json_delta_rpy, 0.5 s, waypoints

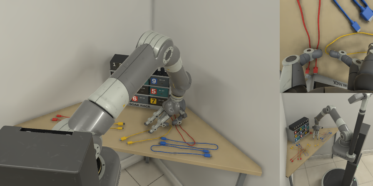R 615 -270 8, -1 11 -99, -46 88 11, 18, tips 0 -23 157, 30 124 157, 0 18 160, -30 123 159. Base. Camera -419 -239 955, 80 10 -59, 12 -99 -1

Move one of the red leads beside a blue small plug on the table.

{"arm": {"position": {"x": -2.8, "y": -2.3, "z": 32.8}, "rotation": {"roll": 0.0, "pitch": 0.0, "yaw": -4.5}, "grip": 0.11, "thumb": {"thumb_x": 0.0, "thumb_y": 2.1, "thumb_z": 0.3}, "index": {"index_x": 0.0, "index_y": 0.3, "index_z": -0.3}, "middle": {"middle_x": 0.0, "middle_y": 0.5, "middle_z": 0.2}, "ring": {"ring_x": 0.0, "ring_y": 3.1, "ring_z": -3.2}}, "base": {"forward": 0.1, "left": 0.0, "turn_left": 0.0}}
